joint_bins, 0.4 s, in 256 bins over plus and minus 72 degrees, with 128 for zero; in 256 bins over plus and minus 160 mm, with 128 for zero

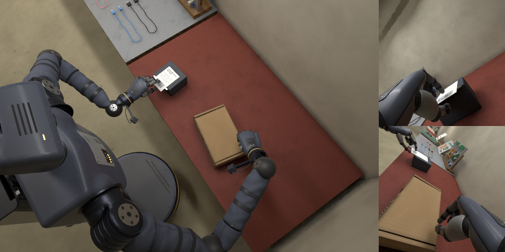R joints 32 44 -27 92 84 -69 -46, 550 -219 121, 7 16 -99, 42 89 17, 0, tips 15 38 125, 16 56 126, 6 44 74, -10 40 66, -21 39 60. L joints 17 58 -79 122 -64 -77 111, 437 228 80, 77 6 -64, -64 -5 -77, 14, tips 15 -27 124, 15 -67 125, 6 -44 74, -10 -40 66, -21 -39 59. Torso joints 715. Base. Camera 263 -318 1115, 16 27 -95, 80 -60 -4

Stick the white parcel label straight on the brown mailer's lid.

128 128 128 128 128 128 128 0 128 128 128 128 128 128 128 128 128 128 128 128 128 128 128 128 128 128 128 128 128 128 13 127 124 128 128 133 128 128 128 128 128 128 128 128 128 128 128 128 128 128
